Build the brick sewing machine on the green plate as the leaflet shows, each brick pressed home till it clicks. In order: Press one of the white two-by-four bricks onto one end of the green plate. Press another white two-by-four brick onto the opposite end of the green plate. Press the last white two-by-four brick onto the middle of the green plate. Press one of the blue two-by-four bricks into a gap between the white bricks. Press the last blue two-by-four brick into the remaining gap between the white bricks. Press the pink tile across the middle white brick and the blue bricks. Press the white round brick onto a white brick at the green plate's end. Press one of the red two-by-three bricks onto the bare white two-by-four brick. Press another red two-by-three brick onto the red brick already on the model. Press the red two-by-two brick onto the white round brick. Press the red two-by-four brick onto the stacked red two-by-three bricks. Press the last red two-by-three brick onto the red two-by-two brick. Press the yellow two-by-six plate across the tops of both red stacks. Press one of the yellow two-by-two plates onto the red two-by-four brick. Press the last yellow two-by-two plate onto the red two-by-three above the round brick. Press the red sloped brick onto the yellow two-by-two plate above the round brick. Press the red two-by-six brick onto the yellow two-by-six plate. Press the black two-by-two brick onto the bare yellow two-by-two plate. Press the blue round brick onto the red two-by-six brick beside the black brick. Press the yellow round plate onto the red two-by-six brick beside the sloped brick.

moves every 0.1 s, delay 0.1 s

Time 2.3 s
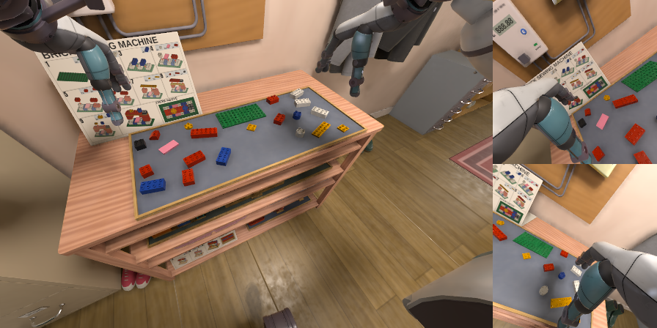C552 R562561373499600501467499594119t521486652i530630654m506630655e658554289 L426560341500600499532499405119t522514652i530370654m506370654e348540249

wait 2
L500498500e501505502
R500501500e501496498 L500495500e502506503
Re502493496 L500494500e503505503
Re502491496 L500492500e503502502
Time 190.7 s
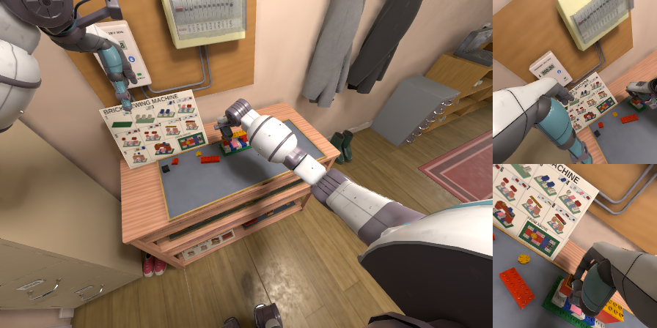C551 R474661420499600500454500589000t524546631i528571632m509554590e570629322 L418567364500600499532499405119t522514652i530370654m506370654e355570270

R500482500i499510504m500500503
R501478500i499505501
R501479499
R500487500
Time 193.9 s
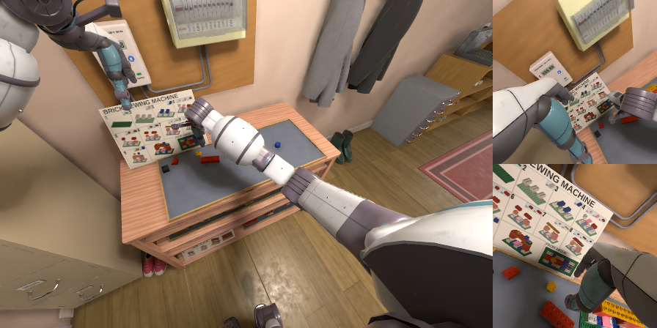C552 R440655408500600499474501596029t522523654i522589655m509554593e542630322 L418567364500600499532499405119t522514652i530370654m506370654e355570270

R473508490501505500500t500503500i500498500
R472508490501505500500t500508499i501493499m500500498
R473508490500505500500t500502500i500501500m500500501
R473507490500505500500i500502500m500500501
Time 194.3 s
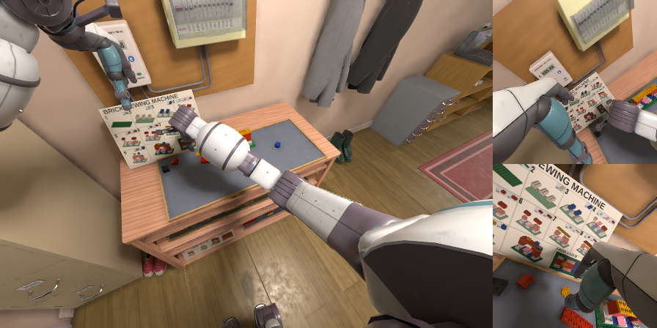C552 R430658404499600500481500598022t522527653i523586654m509554592e531630320 L418567364500600499532499405119t522514652i530370654m506370654e355570270

R473508490500505500500
R473509490500505500500e476497495
R473510490500505500500e476496495
R474510491501505500500e476496494
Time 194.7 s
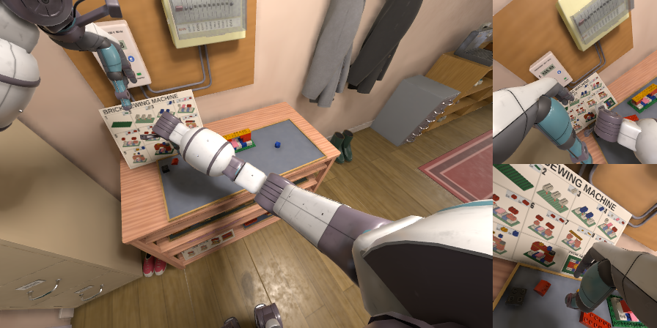C552 R417663399500600499489501599025t521526654i522589654m509554593e520629317 L418567364500600499532499405119t522514652i530370654m506370654e355570270

R475512490501505500500e480493498
R479514491500504500500e487490504
R484515494500503500500e492490507
R491513497e497493507
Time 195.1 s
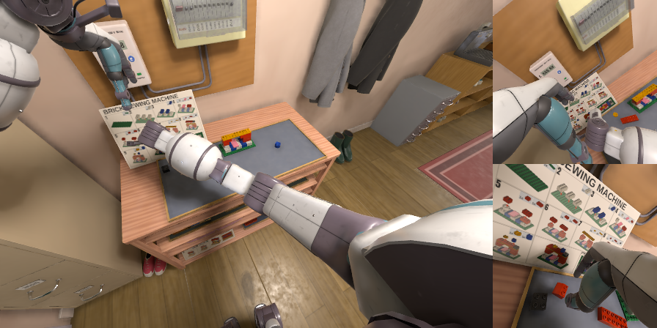C551 R408667396500600500495500600025t521526654i522589654m509554593e513625318 L418567364500600499532499405119t522514652i530370654m506370654e355570270

R497511499e501496505
R500506500e502498503
Re501499501
hold
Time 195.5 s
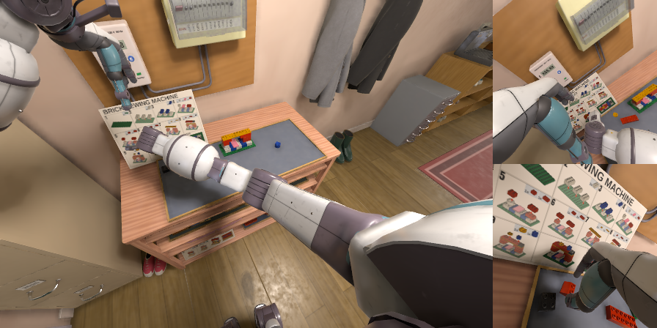C552 R407671396500600500496500600025t521526654i522589654m509554593e513624319 L418567364500600499532499405119t522514652i530370654m506370654e355570270

hold
R501506502500501500500
R502512503
R501515502
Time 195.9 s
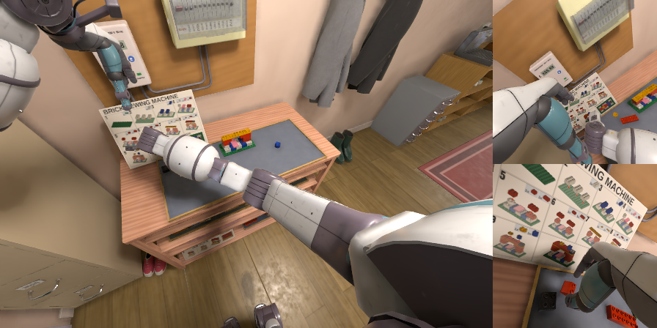C552 R407674396500600500496500600025t521526654i522589654m509554593e513624319 L418567364500600499532499405119t522514652i530370654m506370654e355570270

R500514500t500503500i500499500
R500511499t500504499i500498500e502500501
R500508500t501512498i501490499m500500497e504498505
Rt500501500i500499500m499500500e503498504
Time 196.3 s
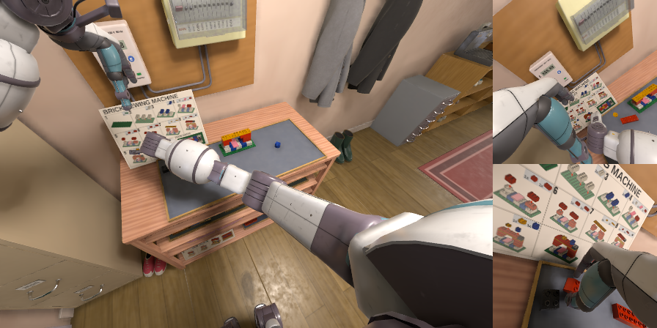C551 R407678396500600500497500600018t522531653i523586654m509554592e513624319 L418567364500600499532499405119t522514652i530370654m506370654e355570270

Rt500505499i500495499m500500499
R500500500t499495501i499504501m500500502
Rt500499501i500501501
Rt500504499i500496499m500501500
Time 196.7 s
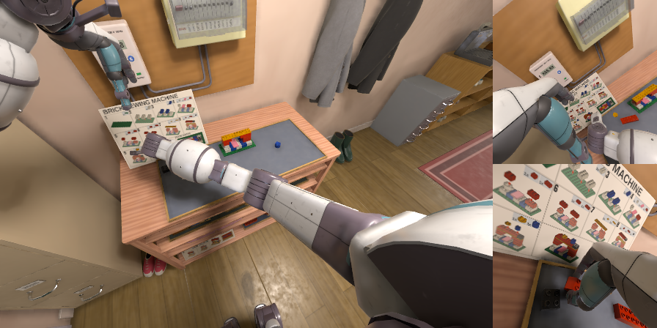C552 R407679396500600500497500600018t521531653i522586655m509554593e513624319 L418567364500600499532499405119t522514652i530370654m506370654e355570270

Rt502520495i503480495m500500497
Rt503532489i505469489m500499496
R501498500t503533488i505468488m500500496
R504489501500499500500m500500496
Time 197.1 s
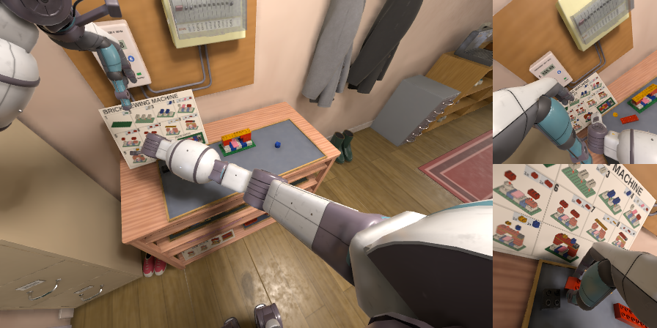C552 R407678396500600500497500600011t521536652i523581654m509554589e514624319 L418567364500600499532499405119t522514652i530370654m506370654e355570270

R510478504500498500500i506469488m500500496
R524473509500496500500m500500496
R538473514499493500500m500500496e541499515
R547477517499492500500e549499516
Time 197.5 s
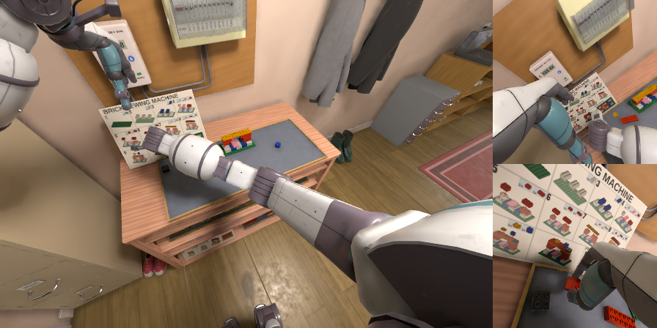C551 R414670399500600501492499600011t520537652i527581654m509554584e525624324 L418567364500600499532499405119t522514652i530370654m506370654e356570270

R548478518499492500500t507531489m500500496e549498514
R548482517499492500500e548497511
R548481518500492500500e547495511
R548480519500492500500t508531489m500501498
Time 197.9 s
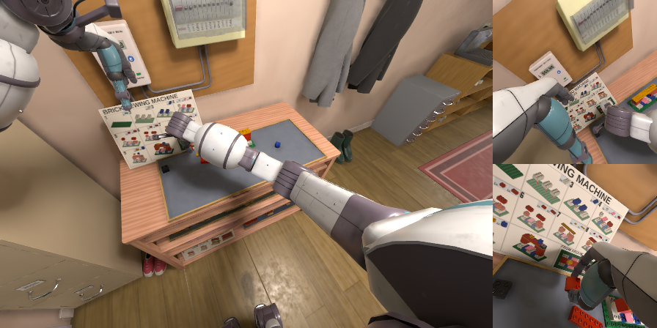C552 R434661406500600500480500598010t519537652i528581654m509554580e545623329 L418567364500600499532499405119t522514652i530370654m506370654e355570270

R548482518499492499500
R548481518499492499500t509531489m500501499
R548481518499492500500
R549485518499492500500e545487505
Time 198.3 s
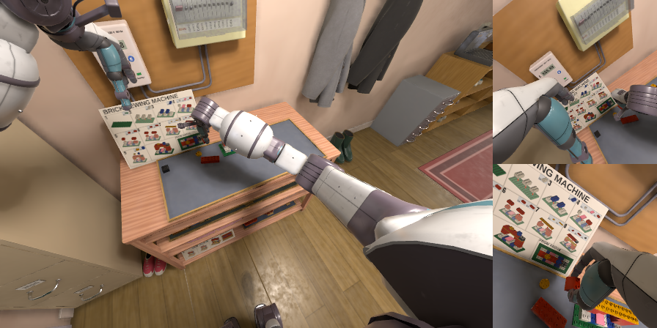C552 R458652415500600500467500594011t521537652i528581654m509555579e564619331 L418567364500600499532499405119t522514652i530370654m506370654e355570270

R547489517500492500500e542486503
R535501513500494500500t508532488i500468487
R521511508499497500500
R509512503i504469488
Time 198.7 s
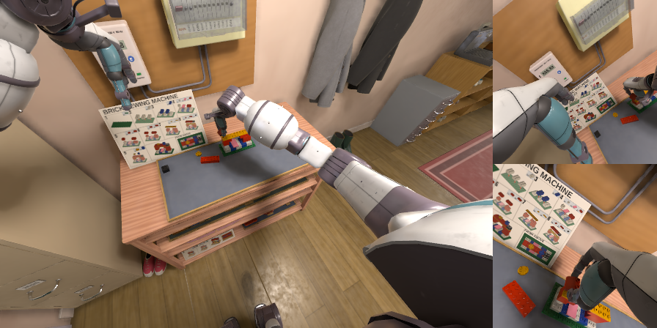C551 R472651420500600499459501591012t526536652i523581654m509555579e576616331 L418567364500600499532499405119t522514652i530370654m506370654e355570270

hold
hold
hold
R499504500502495498500
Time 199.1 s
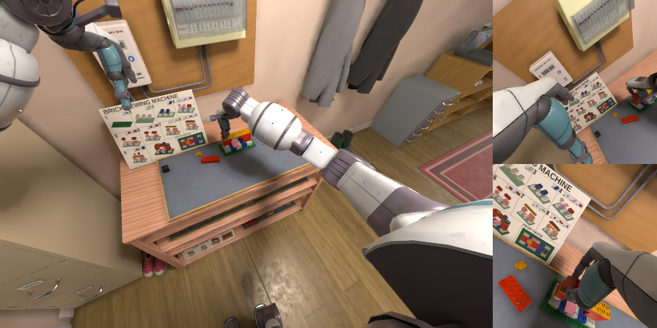C552 R474652421501600499459501591012t527536652i526581654m509555579e577616331 L418567364500600499532499405119t522514652i530370654m506370654e355570270

R499508500503492497500
R499508500502494498500
R499505500
R500503499t502532488
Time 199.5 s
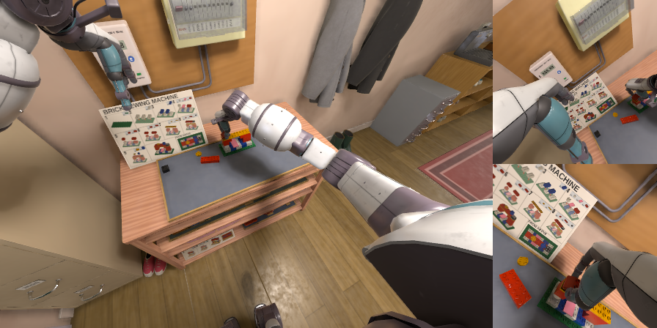C552 R473655421503600502452500587012t527536652i526581654m509555579e578616331 L418567364500600499532499405119t522514652i530370654m506370654e355570270

R500503499
R500503500
R500502501
R500503501
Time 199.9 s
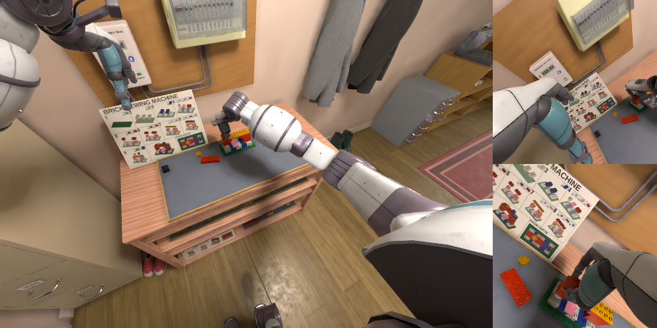C551 R473656421503600502452499587012t526536652i526581654m509555579e578617331 L418567364500600499532499405119t522514652i530370654m506370654e355570270

R499505501
R500509500
R500514500
R500518501
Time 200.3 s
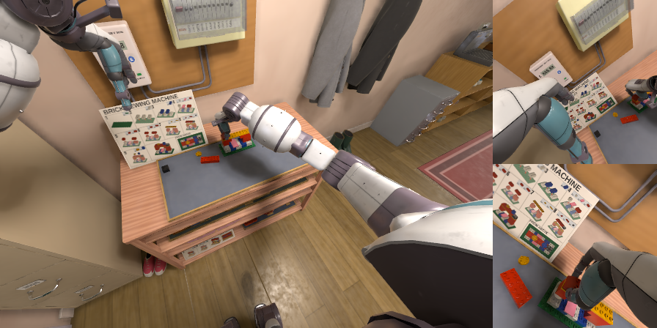C551 R473656421503600503452499587012t525536652i526581654m509555579e577617331 L418567365500600499532499405119t522514652i530370654m506370654e355570271

R500521501499500499500t500532488
R501521501
R501521501
hold
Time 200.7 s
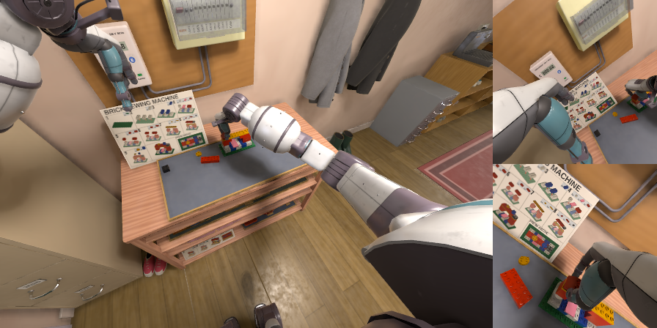C551 R473656422502600503452499588011t524536652i526581654m509555579e577617332 L418567365500600499532499405119t522514652i530370654m506370654e355570271

hold
R501512501
R501504501
R501503501500504500500
